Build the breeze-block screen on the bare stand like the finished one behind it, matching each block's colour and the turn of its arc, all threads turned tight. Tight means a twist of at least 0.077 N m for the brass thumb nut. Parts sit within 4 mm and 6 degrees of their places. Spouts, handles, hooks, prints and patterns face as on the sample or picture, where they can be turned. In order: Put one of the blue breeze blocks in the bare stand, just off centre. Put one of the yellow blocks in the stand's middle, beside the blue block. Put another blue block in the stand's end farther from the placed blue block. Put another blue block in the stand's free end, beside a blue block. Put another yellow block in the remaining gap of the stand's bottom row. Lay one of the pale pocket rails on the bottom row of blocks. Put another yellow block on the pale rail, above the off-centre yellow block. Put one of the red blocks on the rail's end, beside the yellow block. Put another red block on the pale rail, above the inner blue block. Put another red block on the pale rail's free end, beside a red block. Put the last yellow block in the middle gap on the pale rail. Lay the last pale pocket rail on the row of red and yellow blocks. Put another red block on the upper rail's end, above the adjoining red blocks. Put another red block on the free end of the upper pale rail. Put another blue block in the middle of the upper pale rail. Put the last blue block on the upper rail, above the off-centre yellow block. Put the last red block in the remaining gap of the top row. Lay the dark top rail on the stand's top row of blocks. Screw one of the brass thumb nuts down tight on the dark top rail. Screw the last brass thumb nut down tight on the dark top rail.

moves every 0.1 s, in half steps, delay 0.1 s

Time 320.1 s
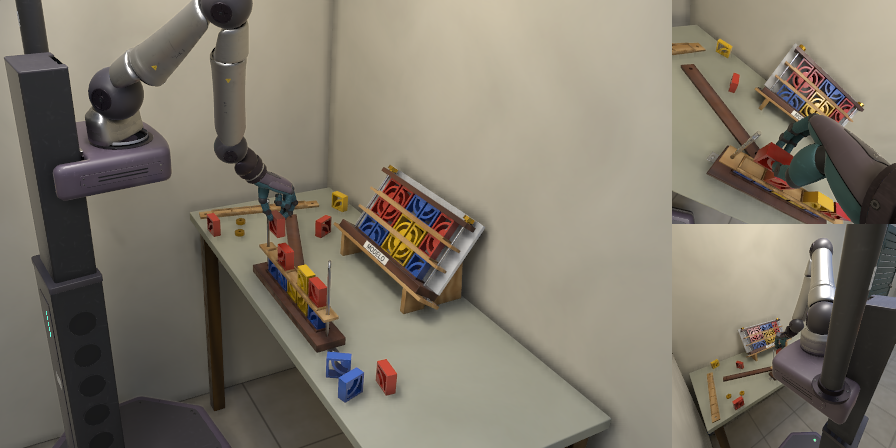C527 R471688636503600502588497547018t515531624i524564625m506564625r490542556l478542551e451554593

hold
hold
hold
R499506499499502501500
R499518499500502503500
R499538499499502504500
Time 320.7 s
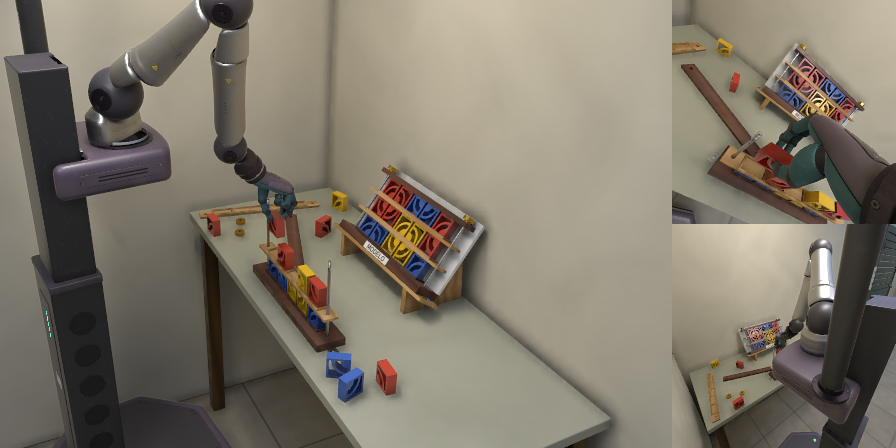C527 R471689636502600501589497546018t515531624i524564625m506564625r490542556l478542551e451554593

R497556500500502503500
R497562500
R497556500
R499542499
R499530499
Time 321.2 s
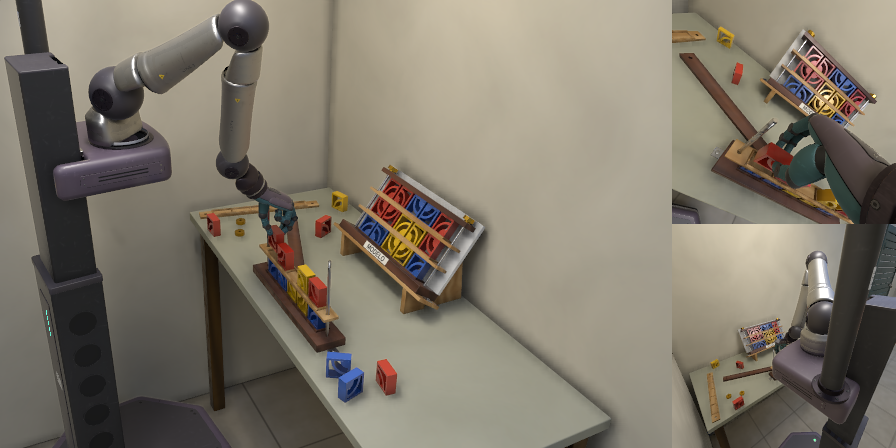C527 R471700636501600501589499545018t515531624i524564625m506564625r490542556l478542551e458564593

R499520499
R497516500
R497510500t501511497i499494499m500496499r500501500
R497508500t501508498i499496499m500497499
R499504499t500503500i500499500m500499500r500501500
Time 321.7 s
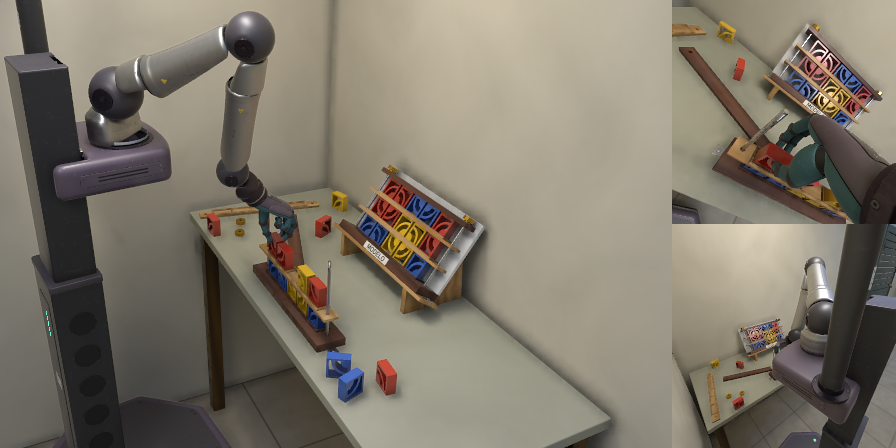C527 R471704636501600501589499545018t515531624i524564625m506564625r490543556l478542551e462570593

Rt500499500i500501500m500501500r500499500
Rt500497500i500503500m500503500r500499500
Rt500495500i500505500m500505500
Rt500492500i500508500m500507500r500499502l501498504
Rt500494500i500505500m500505500r500498506l500499503
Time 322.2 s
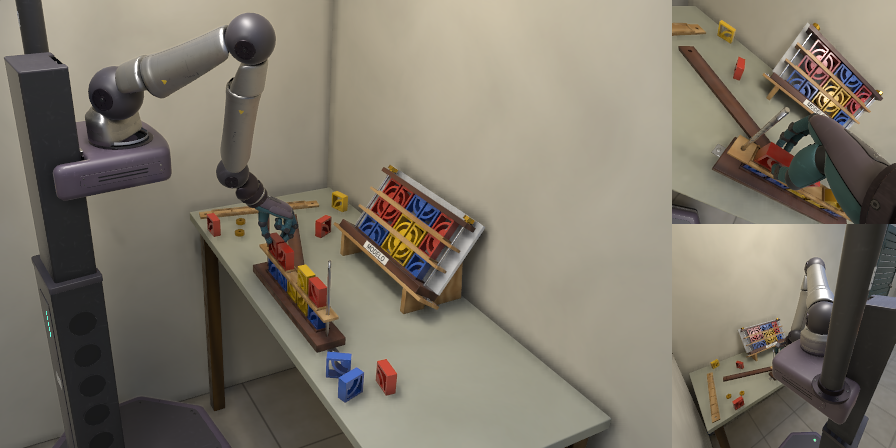C527 R471705636501600501589499545026t515526625i524568625m506568625r490542556l478542551e462571593

Rt500497500r500499505l501498506
hold
R497494500r500500502l500500503
R497484500r500500502l500500502
R499470501r500500502l500500502
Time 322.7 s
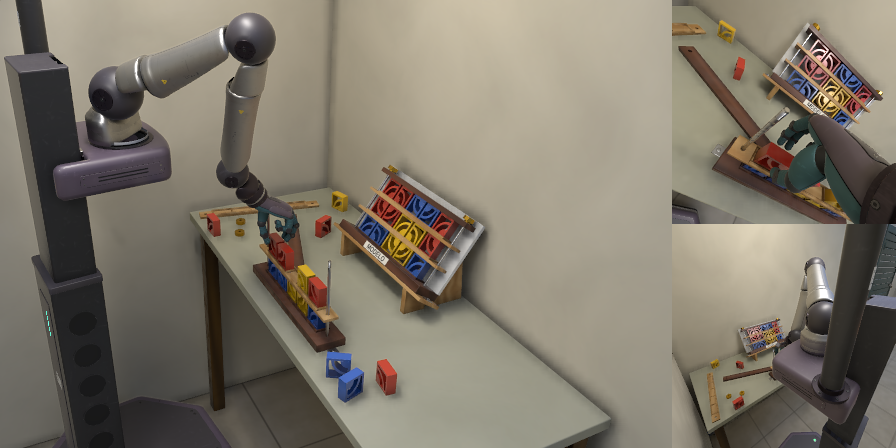C527 R471704636501600501589499545035t515522625i524572625m506572625r490541562l478540557e462571593

R501458501r500500502
R513452512500496500500r500500502
R531450528500490500500r500500502
R550456552500486500500e479454530
R566466577500482500500e490470545
